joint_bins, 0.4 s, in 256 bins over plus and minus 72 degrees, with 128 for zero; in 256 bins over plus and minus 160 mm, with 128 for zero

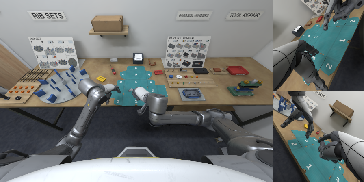R joints 34 35 -71 136 -4 -78 63, 473 3 105, 25 17 -95, 82 48 30, 0, tips 27 85 102, 31 119 131, 5 43 73, -10 41 63. L joints 12 20 -21 134 23 -97 10, 503 165 75, 0 1 -100, -85 52 1, 104, tips 9 10 133, 25 -112 135, 6 -113 135, -11 -113 131. Torso joints 695. Base. Head 0 52. Camera 129 0 622, 62 0 -79, 0 -100 0

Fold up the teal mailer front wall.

139 124 133 128 167 109 128 0 128 128 128 128 128 128 128 128 127 128 128 128 154 130 127 101 166 134 96 255 128 128 128 128 128 128 128 128 128 128 128 128 127 128 128 128 128 128
